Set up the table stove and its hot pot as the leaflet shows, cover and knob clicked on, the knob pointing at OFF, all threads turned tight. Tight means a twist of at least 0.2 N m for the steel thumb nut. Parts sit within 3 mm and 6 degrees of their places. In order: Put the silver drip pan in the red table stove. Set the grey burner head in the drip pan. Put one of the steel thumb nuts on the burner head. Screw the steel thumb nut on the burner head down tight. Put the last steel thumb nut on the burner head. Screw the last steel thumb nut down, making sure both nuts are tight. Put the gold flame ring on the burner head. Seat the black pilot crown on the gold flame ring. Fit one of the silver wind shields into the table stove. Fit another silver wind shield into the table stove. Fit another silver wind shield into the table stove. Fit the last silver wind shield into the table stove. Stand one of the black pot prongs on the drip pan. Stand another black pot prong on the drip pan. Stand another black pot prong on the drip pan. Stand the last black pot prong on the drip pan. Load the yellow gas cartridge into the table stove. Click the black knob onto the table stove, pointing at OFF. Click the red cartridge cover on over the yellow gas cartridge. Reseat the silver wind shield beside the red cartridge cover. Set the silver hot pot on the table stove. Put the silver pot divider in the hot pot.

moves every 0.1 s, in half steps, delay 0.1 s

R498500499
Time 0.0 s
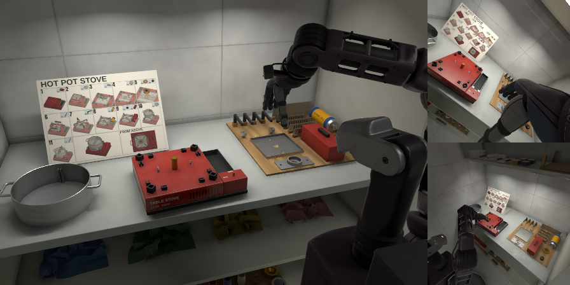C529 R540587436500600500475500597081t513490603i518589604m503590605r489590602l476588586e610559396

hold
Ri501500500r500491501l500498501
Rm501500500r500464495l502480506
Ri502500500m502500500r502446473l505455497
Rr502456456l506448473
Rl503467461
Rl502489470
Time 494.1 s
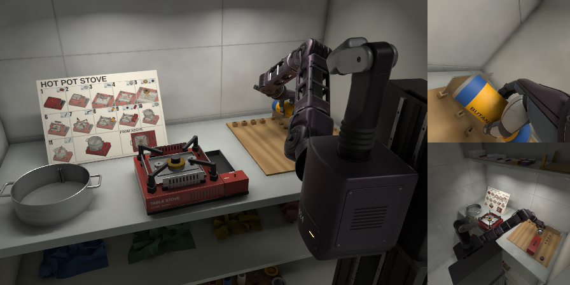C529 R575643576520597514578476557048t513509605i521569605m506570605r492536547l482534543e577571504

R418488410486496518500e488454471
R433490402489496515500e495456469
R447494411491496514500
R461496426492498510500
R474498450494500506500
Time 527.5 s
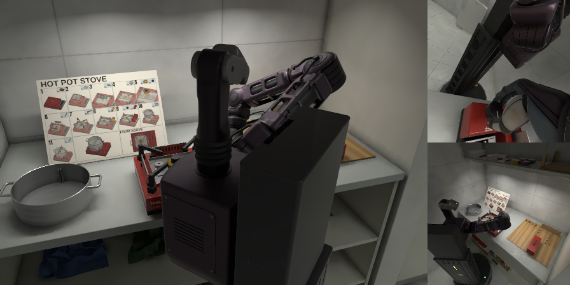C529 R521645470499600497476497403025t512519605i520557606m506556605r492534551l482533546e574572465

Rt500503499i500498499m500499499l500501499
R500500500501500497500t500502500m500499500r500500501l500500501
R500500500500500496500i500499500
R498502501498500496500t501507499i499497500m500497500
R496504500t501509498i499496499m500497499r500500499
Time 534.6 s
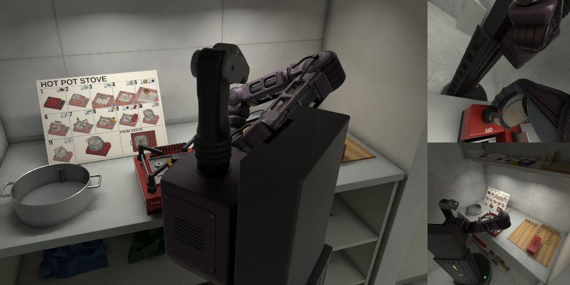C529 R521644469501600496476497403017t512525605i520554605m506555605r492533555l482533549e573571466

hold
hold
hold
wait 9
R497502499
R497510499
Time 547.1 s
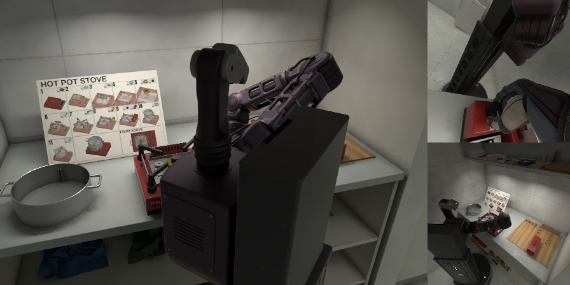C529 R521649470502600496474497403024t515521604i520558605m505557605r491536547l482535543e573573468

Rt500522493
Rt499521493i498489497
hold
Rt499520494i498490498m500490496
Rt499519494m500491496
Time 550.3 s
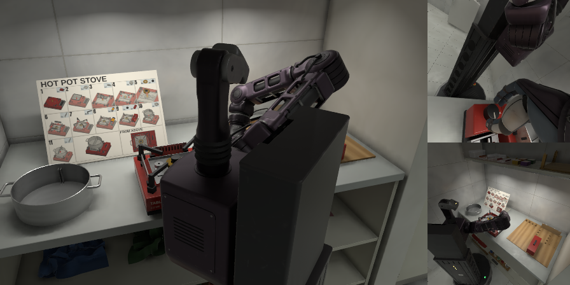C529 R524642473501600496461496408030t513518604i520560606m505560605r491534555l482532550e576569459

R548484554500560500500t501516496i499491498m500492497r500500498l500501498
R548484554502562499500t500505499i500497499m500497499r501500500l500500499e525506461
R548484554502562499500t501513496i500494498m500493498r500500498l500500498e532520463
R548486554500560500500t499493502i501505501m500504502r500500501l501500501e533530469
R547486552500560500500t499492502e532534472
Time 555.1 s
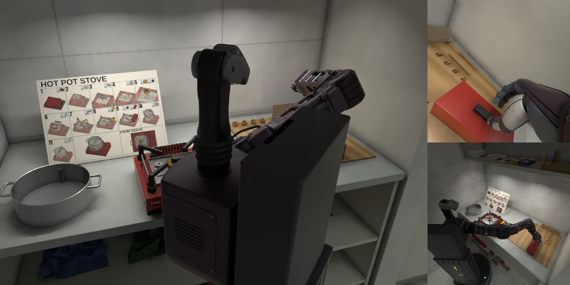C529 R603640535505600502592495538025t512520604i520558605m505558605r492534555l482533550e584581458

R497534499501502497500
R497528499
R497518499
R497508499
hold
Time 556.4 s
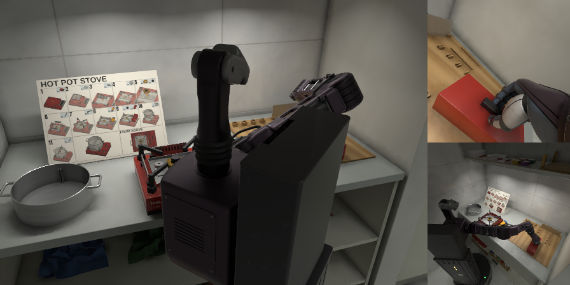C529 R603647535506600503593494537017t512524605i520554605m505554606r492534555l482533550e584583460

Rt500505500i500495500m500494500
Rt500505500i500495500m500499500
Rt500502499i499498499m500498499
Rt501507498i499497499m500496498r500500499
Rt501512496i499494498m500493497r500500498l500500498
Rt502514495i499493497m500492496
Ri499493497r500500497
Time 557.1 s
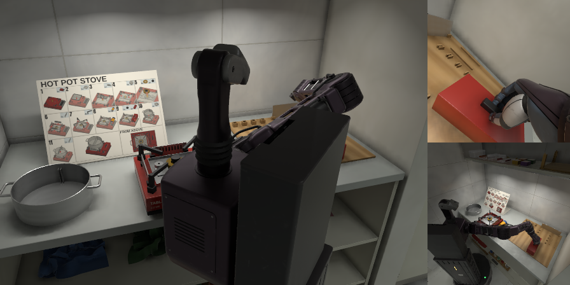C529 R603647535506600503593494537009t513528604i520550605m506550605r492534553l482533548e584583460

Ri498492498m499492497l501500498
Rr500500498
Rr500500498l501500498
hold
Rt501514496i499493497r500500498l500500498
hold
Rr500500498l500500498
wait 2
R497494499
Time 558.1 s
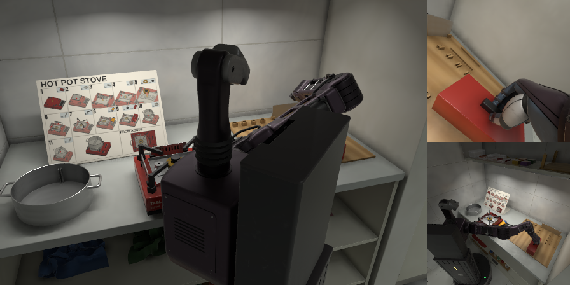C529 R603647535506600503593494537009t512528605i520550605m505550606r492533549l482533544e584583460

R497488499r500501499l500501499
R497482499500500500500
R497480499
R497482499
Rr499501499l500501500
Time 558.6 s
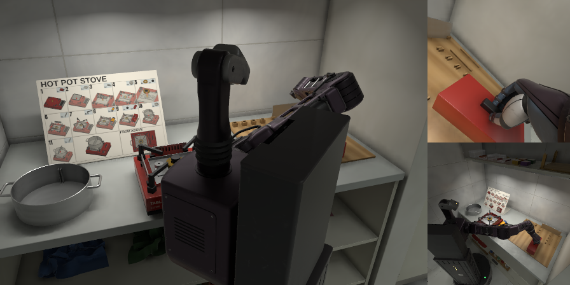C529 R603644535505600502593494537009t512528605i520550605m505550606r492534548l482534543e584582459

hold
hold
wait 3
R490492498500492500500
R482484499500482500500
R467472499500464500500
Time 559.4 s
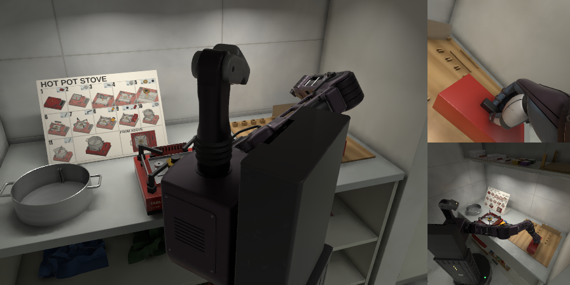C529 R602642535505600503591494541009t512528605i520550605m505550606r491535547l482535543e584581457

R456464499500450500500
R450458499500442500500
R447456498500440500500
R445458497500438500500
R445460497500438500500
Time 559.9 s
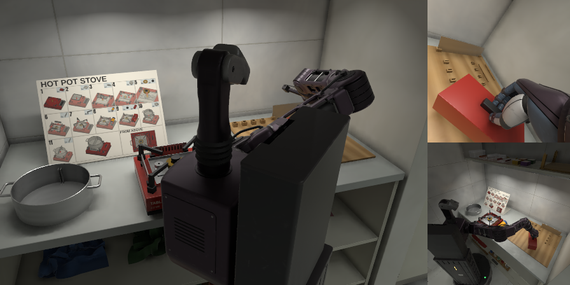C529 R591633535504600504563494577009t512528605i520550605m505550606r491535547l482535543e588578447

R443464493498438501500
R440466492498438501500
R437472489500438500500
R436476486500438500500
R434482482498438501500
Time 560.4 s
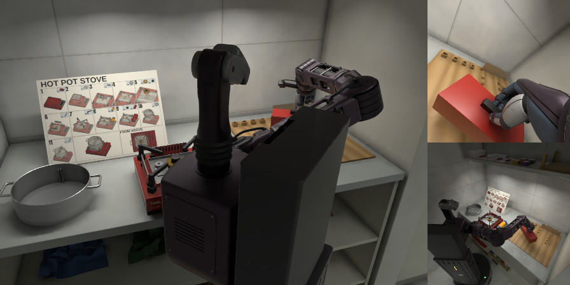C529 R578625533502600505518494598009t512528605i520550605m505550606r491535547l482535543e590580443

R429484480499438503500
R426488479499438503500
R427490476498438501500
R425492475498436501500
R427494474498436501500
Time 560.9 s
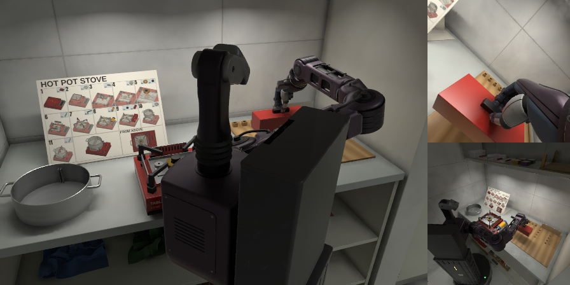C529 R559622528499600505459495591009t512528605i520550605m505550606r491535547l482535543e594590444

R427496474498438501500
R428498471498438501500
R425502466497438499500
R426506463499438498500e490516534
R427512459498438501500e487500531
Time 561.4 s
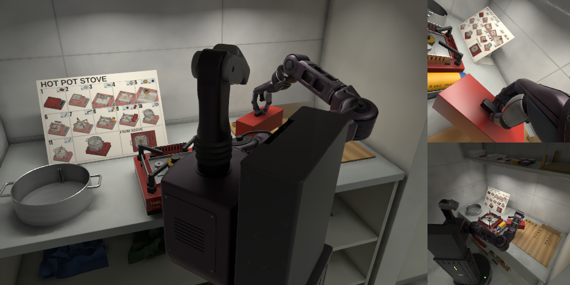C529 R542621521497600503420495559009t512528605i520550605m505550606r491535547l482535543e593596451

R429516454498438501500e485488528
R429520449497438499500e484494530
R429522449497440499500e481492534
R429524449498440501500e479500539
R434524451498444501500e478508541
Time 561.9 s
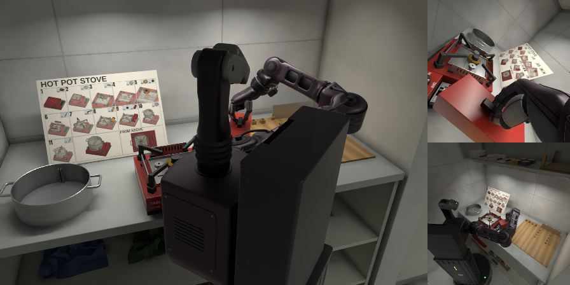C529 R524626509496600501400496508009t512528605i520550605m505550606r491535547l482535543e589595459

R443520456500452500500e476506540
R455516464500460500500t500515495i499494498r500501500e478494531
R469510476500472500500
R479506485498484501500
hold
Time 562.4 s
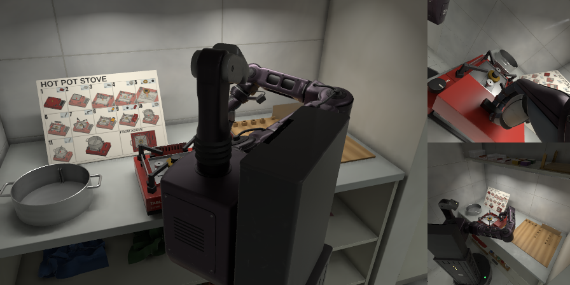C529 R511631499496600499406496467009t512528605i520550605m505550606r491536547l482535543e583595468

R496500495500498500500
hold
hold
hold
hold
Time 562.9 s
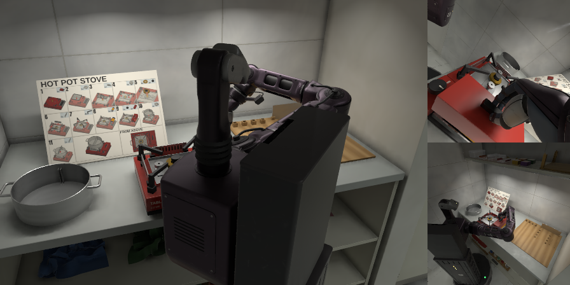C529 R510631498496600499406496465009t512528605i520550605m505550606r491536547l482535543e583595468

hold
R498506501
R498514501500502500500
R498518501
R499520498500502500500
R497520499
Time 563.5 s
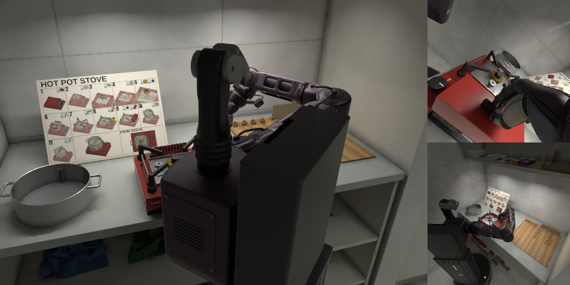C529 R510634499496600499406496466009t512528605i520550605m505550606r491536547l482535543e583596468

R498520501500502500500
R498518501501504502500
R500514500
R499508498
hold
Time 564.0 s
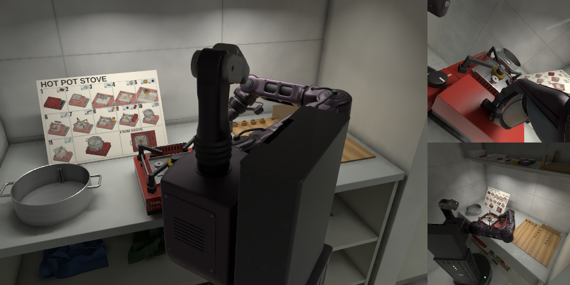C529 R510639499495600499405495468009t512528605i520550605m505550606r491536547l482535543e584596467

Rt502515495
hold
hold
hold
hold
hold
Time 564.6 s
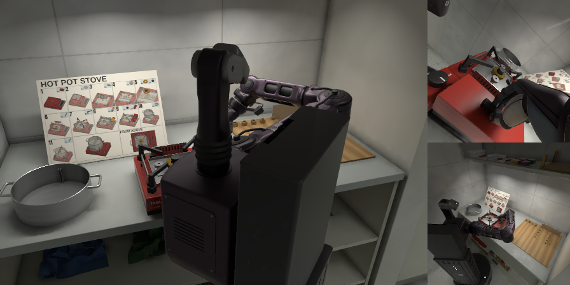C529 R510639499495600499405495468009t512528605i520550605m505550606r491536547l482535543e584596467

R497504499501498497500
R497510497
R497514497
R497512499
hold
R499502498
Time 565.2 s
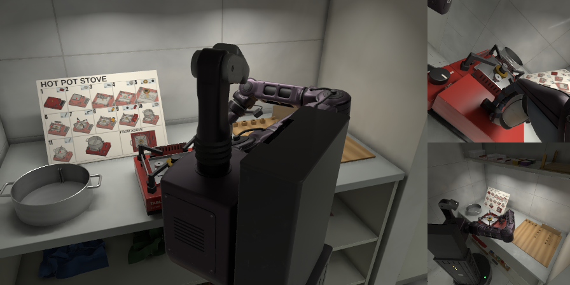C529 R510642499496600499406496467009t512528605i520550605m505550606r491536547l482535543e584596468

hold
hold
R497498499
Rt502516494
R497504499t503523491i499490497m499489495
R497510499t503524489i499489496m499488494
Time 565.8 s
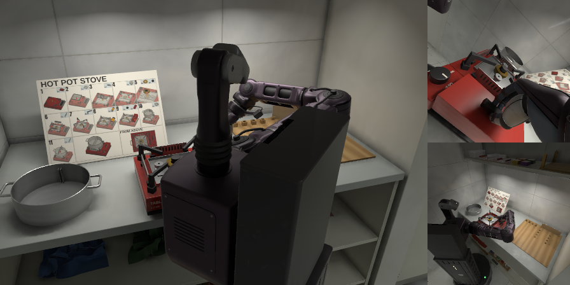C529 R510643499496600499406496467009t512528604i520550605m505550606r491536547l482535543e584596467

R497514499t503524490i498489496
R499516498
R499518498
R499516498
R497520499
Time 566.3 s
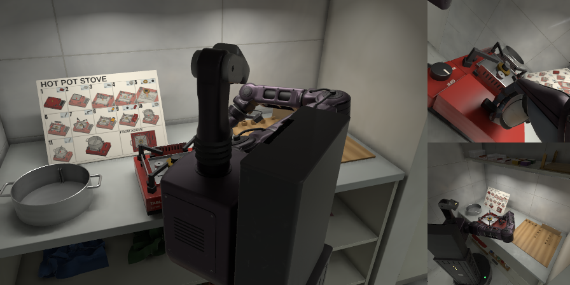C529 R510646499496600500406496468008t512529604i520550605m504550605r491536547l482535543e584597468

R498526501
R498526501499498498500i498488495
hold
hold
R497516499
R497506499
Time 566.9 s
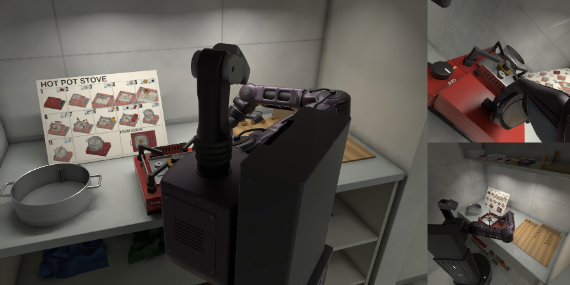C529 R511646499496600500406497467008t512529604i520550605m504550605r491536547l482535543e584597468

R497498499
R497492499
R497490499
hold
hold
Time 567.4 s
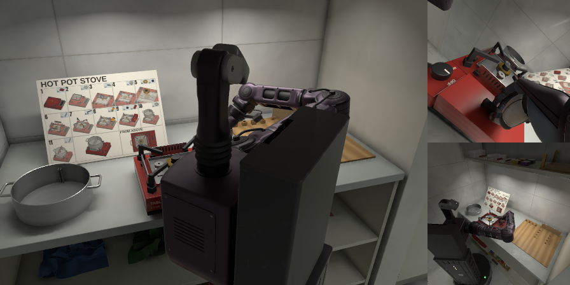C529 R510646499497600499406497467009t512528604i520550605m504550606r491536547l482535543e584597468

R497496499t502519493i498491497m500490496
R497500499t501506498i499497499m500497499
Rt500499500i500501500m500501500
Rt500497500i500503500m500503500
Rt500496500i500505500m500505500
Rt500494500i500507500m500507500r500500503l500499501
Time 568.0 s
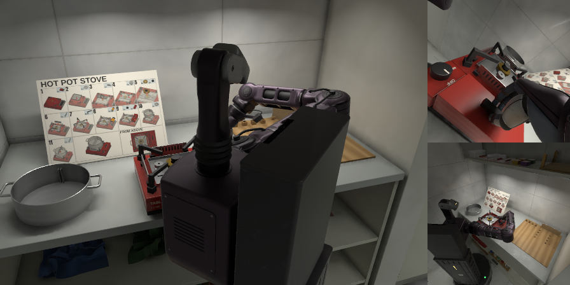C529 R510646499496600500406496467014t512526605i520552605m504552606r491536547l482535543e584597468

Rt500496500i500505500m501505500r500499503l500498504
Ri500502500m501502499r500498506l500499503
hold
Rr500500503l500500501
Rm501500500r500500502l500500501
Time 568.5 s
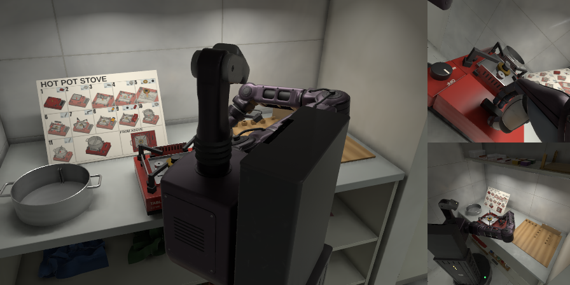C529 R510646499496600500406496467023t512521605i520557605m505557605r492534554l481533547e584597468

Rt501500500r500500502l500500501
Rl501500501
Rl501500501
Rl500500501
R499498498l500500501
R499486498l500500501
R497470499l500500501
R497454499
R497446499
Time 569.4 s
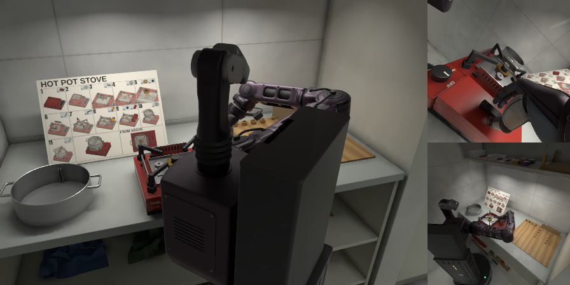C529 R510643499496600500406496467023t513521605i520557605m506557605r492534555l482533549e584596468

R497454499
R497470499l501500501
R497486499
hold
Rl500499500
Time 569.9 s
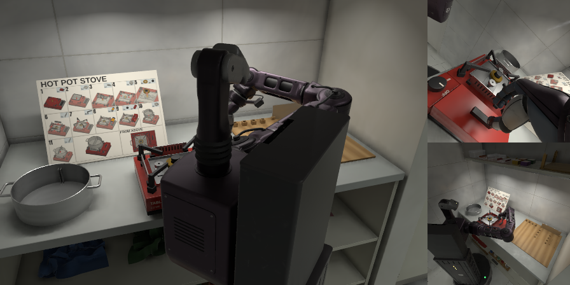C529 R510633499496600500406497467023t513521605i520557605m506557605r492534555l482533550e583595468

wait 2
Rt500497501i500505501m500502501r500500501
Rt500487502i500515502m499510502r500498510l501499503
Rt500477501i499525501m499521502r499507532l501501522
Rt500473498i498525498m498523501r496537545l498520539
Rt500480497i498517497m498523498r498556535l493549534
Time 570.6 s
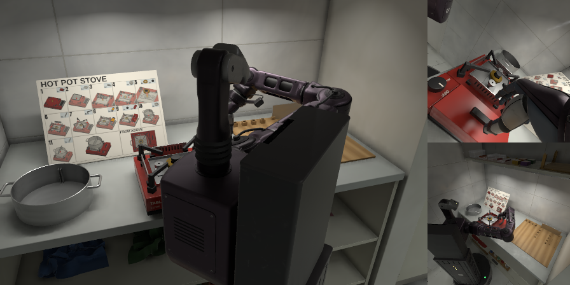C529 R510633499496600500406496467057t513505607i520577607m505571608r491534577l484530563e583595468

Rr499543516l492551515
Rr501526500l497532499
Rl500513495
hold
Rr500502499l500505498
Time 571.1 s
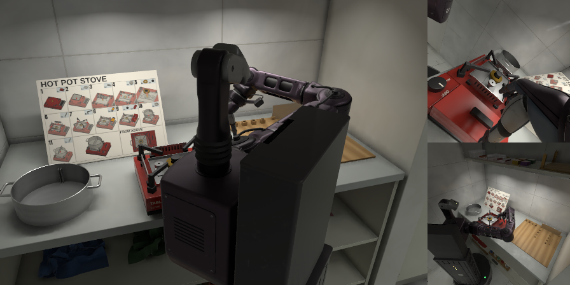C529 R510633499496600500406496467081t513490603i518589604m503590605r490589602l477584587e583595468

hold
Rr500501500l500502499
E508500
E530501
E562503
E596505
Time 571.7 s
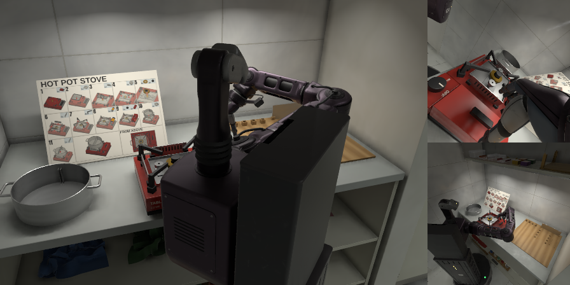C529 R510633499496600500406496467081t513490603i518589604m503590605r490590602l476588586e583595468

E623506
E638507
E640507
E626506
E601505
